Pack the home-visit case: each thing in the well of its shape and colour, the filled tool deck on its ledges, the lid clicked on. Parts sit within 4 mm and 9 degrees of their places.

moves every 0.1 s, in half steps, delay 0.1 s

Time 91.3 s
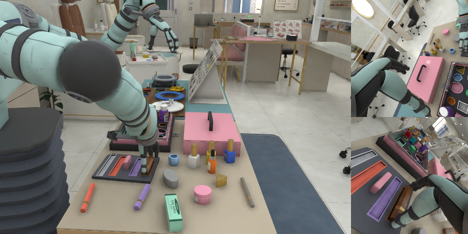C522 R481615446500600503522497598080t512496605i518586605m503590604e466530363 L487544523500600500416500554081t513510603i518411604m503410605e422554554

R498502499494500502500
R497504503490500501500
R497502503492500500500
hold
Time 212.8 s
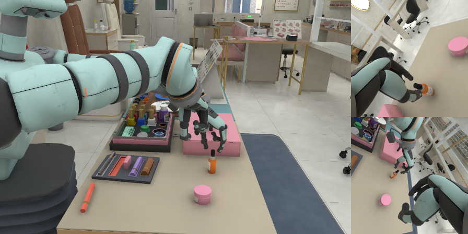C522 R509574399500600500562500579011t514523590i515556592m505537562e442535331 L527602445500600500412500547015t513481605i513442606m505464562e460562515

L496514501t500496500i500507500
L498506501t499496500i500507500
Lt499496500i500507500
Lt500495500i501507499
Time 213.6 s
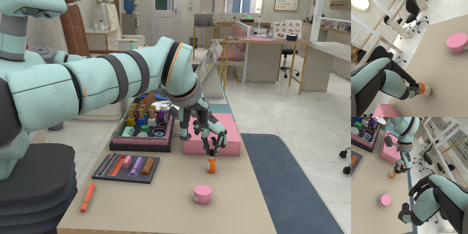C522 R509573399500600500562500579011t514523590i515556592m505537562e442535331 L527605445500600500412500547003t512475605i514455606m505464562e459565515

Lt502484495i502512495m500500497
Lt502483495i502510496
Lt502484495i502509496m500500497
Lt502487496i501507496m499501497
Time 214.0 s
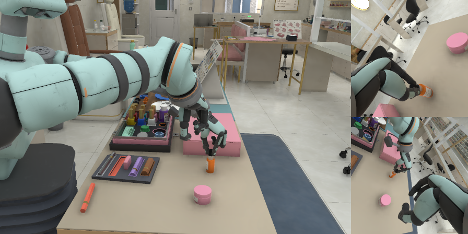C522 R509573399500600500561500579011t514523590i515556592m505537562e442535331 L527605445500600500412500547002t512475604i514457605m505464559e459565515

Lt502489497i501510495m499501497
Lt502491497m499502498
Lt502491498i502512496m500502498
Lm500501498
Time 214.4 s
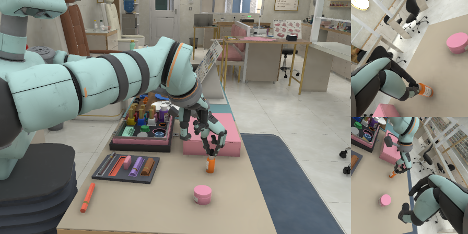C522 R509573399500600500562500579011t514523590i515556592m505537562e442535331 L527605445500600500412500547001t512474604i514456605m504465556e459565515

hold
Lt502489497
hold
hold
hold
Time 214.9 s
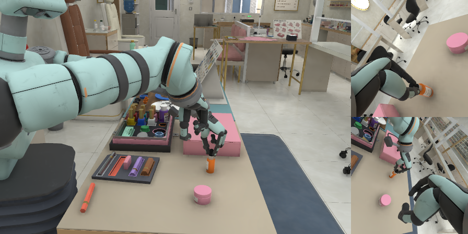C522 R509573399500600500562500579011t514523590i515556592m505537562e442535331 L527605445500600500412500547001t512475604i514456606m505466554e459565515

L497482503
L495464506
L490448515501500502500
L483438528
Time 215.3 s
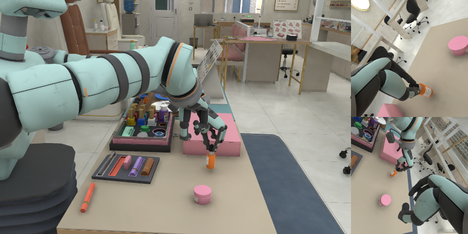C522 R509574399500600500561500579011t514523590i515556592m505537562e442535331 L526600446500600500412500547001t512475604i514456606m505466554e460563515

L475436549499502502500
L467442568
L463450581499502504500
L459460589500502506500
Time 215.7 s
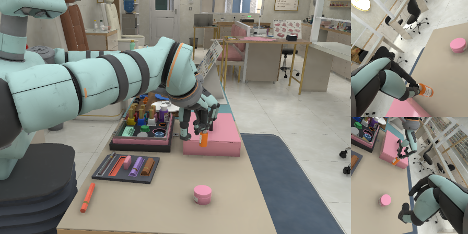C522 R509573399500600500561500579011t514523590i515556592m505537562e442535331 L521588457499600499412500548001t512475604i514456606m505466554e458557526

L458468591500504506500
L456474592500504506500
L456482592500504506500
L456488594500504506500
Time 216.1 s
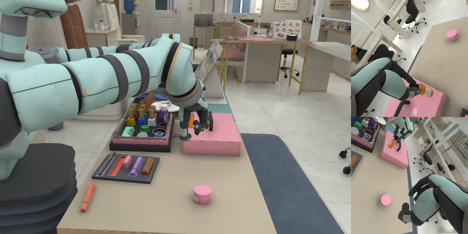C522 R509573399500600500561500579011t514523590i515556592m505537562e442535330 L512582477496600499413497550001t512475604i514456606m505466554e451554545

L455492596500502506500
L455496596500502506500
L456496594500504506500
L456496594500504506500
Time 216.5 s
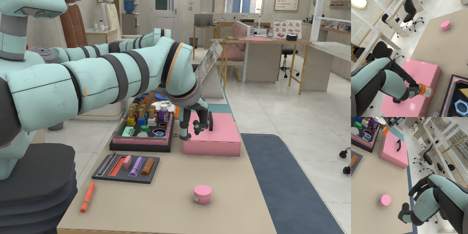C522 R509573399500600500561500579011t514523590i515556592m505537562e442535330 L502581498493600499415495552001t512475604i514456606m505466554e439554562

L456498592500504506500
L459502589500502506500
L465506575500502506500
L473512558
